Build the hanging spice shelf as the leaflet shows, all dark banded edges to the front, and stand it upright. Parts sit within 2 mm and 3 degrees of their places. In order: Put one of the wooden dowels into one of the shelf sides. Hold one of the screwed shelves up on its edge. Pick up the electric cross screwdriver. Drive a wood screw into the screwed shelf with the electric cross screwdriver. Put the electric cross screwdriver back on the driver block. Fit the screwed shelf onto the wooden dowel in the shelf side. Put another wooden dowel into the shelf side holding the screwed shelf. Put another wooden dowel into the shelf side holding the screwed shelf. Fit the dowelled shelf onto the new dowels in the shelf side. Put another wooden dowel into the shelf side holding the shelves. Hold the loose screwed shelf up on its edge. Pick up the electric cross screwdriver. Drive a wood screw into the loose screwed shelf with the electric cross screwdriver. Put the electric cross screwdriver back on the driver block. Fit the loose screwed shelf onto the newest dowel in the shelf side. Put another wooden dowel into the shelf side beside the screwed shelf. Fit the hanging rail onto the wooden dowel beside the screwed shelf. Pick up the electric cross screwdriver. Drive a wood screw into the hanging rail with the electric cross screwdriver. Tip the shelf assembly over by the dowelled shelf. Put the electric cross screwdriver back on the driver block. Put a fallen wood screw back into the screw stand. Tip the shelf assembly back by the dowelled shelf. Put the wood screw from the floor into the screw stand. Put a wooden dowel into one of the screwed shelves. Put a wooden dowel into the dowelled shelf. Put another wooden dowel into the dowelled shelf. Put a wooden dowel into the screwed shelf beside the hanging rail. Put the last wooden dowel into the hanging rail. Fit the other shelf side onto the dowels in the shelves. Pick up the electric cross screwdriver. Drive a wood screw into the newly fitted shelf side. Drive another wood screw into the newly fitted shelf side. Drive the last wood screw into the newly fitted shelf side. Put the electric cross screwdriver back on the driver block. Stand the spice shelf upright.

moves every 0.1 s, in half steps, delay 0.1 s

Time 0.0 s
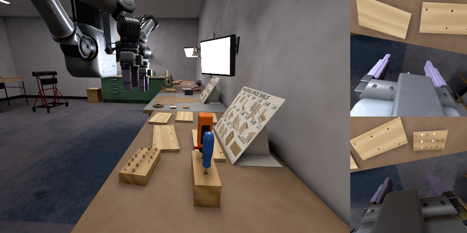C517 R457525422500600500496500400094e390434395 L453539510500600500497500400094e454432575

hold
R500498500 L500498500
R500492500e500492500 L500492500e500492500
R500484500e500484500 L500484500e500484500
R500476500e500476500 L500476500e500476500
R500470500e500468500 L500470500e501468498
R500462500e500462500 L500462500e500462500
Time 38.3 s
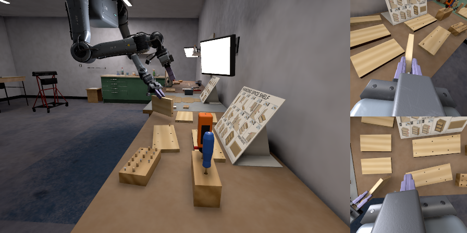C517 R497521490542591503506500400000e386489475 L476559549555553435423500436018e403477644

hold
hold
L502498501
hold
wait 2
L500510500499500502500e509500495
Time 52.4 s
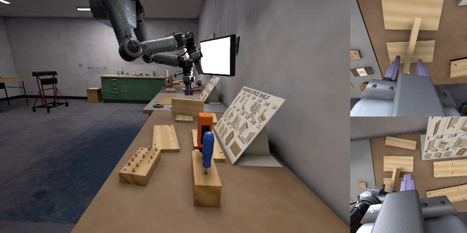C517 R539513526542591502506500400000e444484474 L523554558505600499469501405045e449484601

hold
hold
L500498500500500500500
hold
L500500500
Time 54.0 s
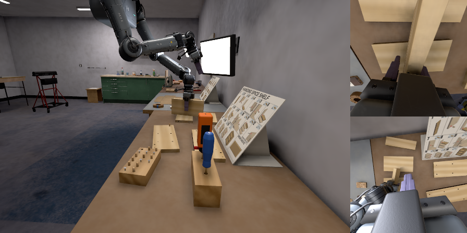C517 R539513526542591503506500400000e444484474 L522580558500600500469500405045e460479601

L500500500500500500460
L498500499500500500460
L500500500500500500460
hold
L500500500500500500462
hold
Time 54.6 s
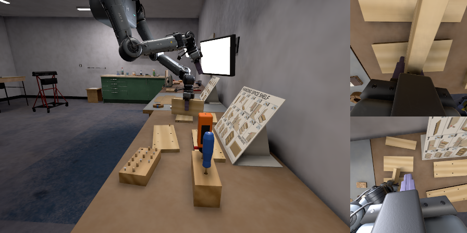C517 R539513526542591503506500400000e444484474 L522580558500600500469500405022e460479601

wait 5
L500502500501500503500
L500504500500500504500
L497506501501500507500
L497510501503500508500
L496510503503500508500
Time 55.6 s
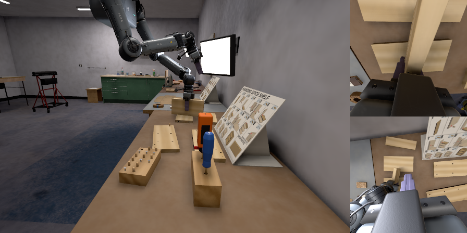C517 R539513526542591503506500400000e444484474 L522580558499600500469500405022e460479600

hold
hold
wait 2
R500502500 L497482501502500505500
R498504499 L499454502500500500500
L513430501497498488500
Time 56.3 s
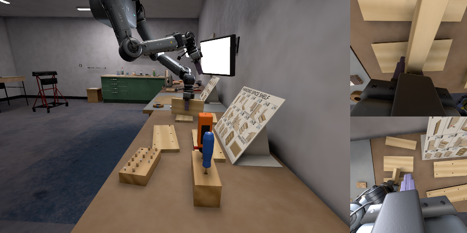C517 R539514526542591503506500400000e443485474 L521577558498600501469500405022e458480602

R499500502 L515426505497496479500
L522434504497494470500
L525448503496494465500
L525454503496494465500
L523454502495494464500
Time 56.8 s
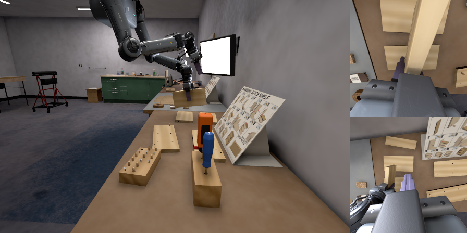C517 R539514526542591503506500400000e443484474 L527560559523597498474504404022e449482617

L525454503495494464500
L524454505495494464500
L524452505495494464500
L522452504496494465500
L524452505496494465500
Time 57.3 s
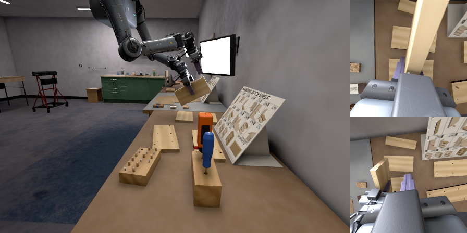C517 R539514527542591503506500400000e443484474 L533548560554584496482507402022e453476634

L524450505496494465500e538468527
L522450506495492464500e539470516
L523450507495492464500e536478504
L522450506496492465500e531486490
L523450507496492465500e526494481
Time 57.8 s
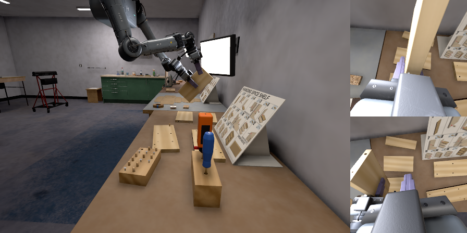C517 R539514526542591503506500400000e443484474 L539534561579561497490507401022e462469637

L522448504495492464500e520500476
L522448506495492464500
L521448508496492465500
L521448508496492465500
L520448505495494464500
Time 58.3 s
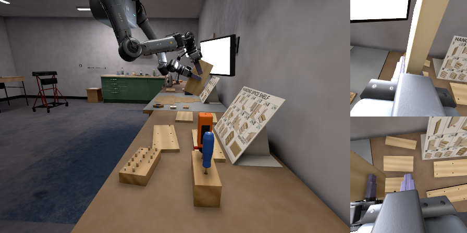C517 R539514526542591503506500400000e443484474 L545520563595532501499505400022e465471630

L517448506495494464500e484522468
L516448508496492465500e476526467
L514454507497492468500e480522468
L509470504499496479500
hold
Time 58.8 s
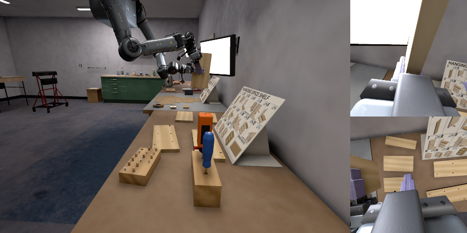C517 R539514526542591503506500400000e443484474 L549507565600501506506500400022e461475623

hold
L500500500498500499500
hold
L500500500500500500500
hold
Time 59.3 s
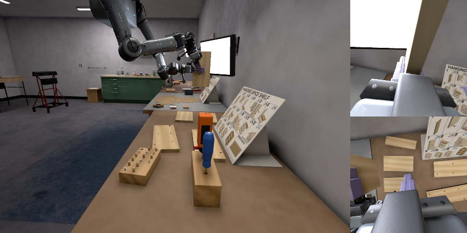C517 R539514526542591503506500400000e443484474 L549507565600500506506500400022e461476623

Le482510500
Le463520498
Le457522498
Le456522495
Le455520492
